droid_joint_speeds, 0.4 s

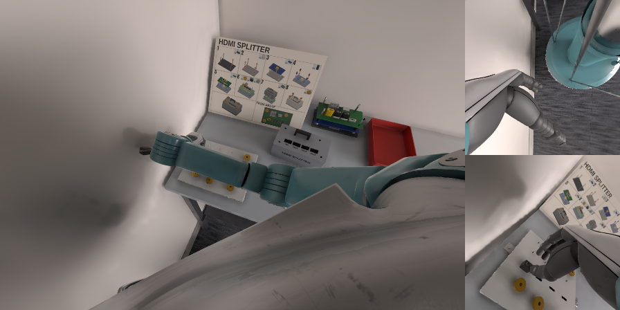R joints 31 -2 -48 84 -18 -104 85, 465 -64 928, 0 0 -100, 71 -71 0, 24, tips 15 28 124, 21 66 125, 4 66 126. L joints -34 12 -9 80 10 -50 7, -23 257 644, -71 0 -70, -70 3 71, 96, tips 15 12 123, 21 -106 124, 4 -106 125. Torso joints 436. Base. Head -26 57. Camera 94 -30 1479, 49 -23 -84, -43 -90 0

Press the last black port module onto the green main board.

[-0.03, 0.01, -0.08, -0.30, 0.03, 0.28, 0.18, 0.75, 0.000, 0.000, 0.000, 0.000, 0.000, 0.000, 0.000, 0.000, 0.000, 0.00, 0.00, 0.00, -0.01, 0.00, 0.00, 0.00, 0.00, 0.000, 0.000, 0.000, 0.000, 0.000, 0.000, 0.000, 0.000, 0.000, 0.002, 0.000, 0.000, 0.000, 0.00, 0.00]
